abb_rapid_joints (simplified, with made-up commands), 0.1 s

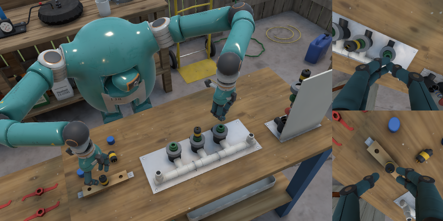R joints 93 63 -59 103 92 -96 -81, 495 -190 942, 0 0 -100, -78 62 0, 36, tips 0 -27 145, 12 26 146, -12 26 146. L joints 114 83 -84 103 -72 88 155, 482 292 1003, -1 -2 -100, -35 94 -1, 0, tips 0 5 144, 12 -3 146, -12 -4 146. Torso joints 432. Base. Camera 1011 -71 1725, -65 19 -73, 37 93 -9
T_ROB_R: MoveAbsJ [93.0,63.4,-59.5,103.5,91.6,-96.5,-80.6], v10, fine, tool0;
T_ROB_R: g_MoveTo 36.4;
T_ROB_R: Set_thumb [0.0,-27.2,145.3];
T_ROB_R: Set_index [11.5,26.3,146.3];
T_ROB_R: Set_middle [-11.5,26.4,146.5];
T_ROB_L: MoveAbsJ [114.4,83.2,-84.2,103.4,-72.5,88.5,155.1], v10, fine, tool0;
T_ROB_L: g_MoveTo 0.0;
T_ROB_L: Set_thumb [0.0,5.3,143.6];
T_ROB_L: Set_index [11.5,-2.6,146.3];
T_ROB_L: Set_middle [-11.5,-3.5,145.6];
Set_torso [432.2];
Set_base [0.0,0.0,0.0];

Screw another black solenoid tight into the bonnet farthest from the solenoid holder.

T_ROB_R: MoveAbsJ [93.0,63.4,-59.5,103.4,91.6,-96.5,-80.7], v10, fine, tool0;
T_ROB_R: g_MoveTo 36.1;
T_ROB_R: Set_thumb [0.0,-27.1,145.4];
T_ROB_R: Set_index [11.5,26.0,146.2];
T_ROB_R: Set_middle [-11.5,26.6,146.8];
T_ROB_L: MoveAbsJ [113.5,83.3,-84.3,104.1,-73.3,87.3,155.4], v50, fine, tool0;
T_ROB_L: Set_thumb [0.0,5.4,144.1];
T_ROB_L: Set_index [11.5,-2.8,146.4];
T_ROB_L: Set_middle [-11.5,-4.7,145.7];
Set_base [0.0,0.1,0.0];
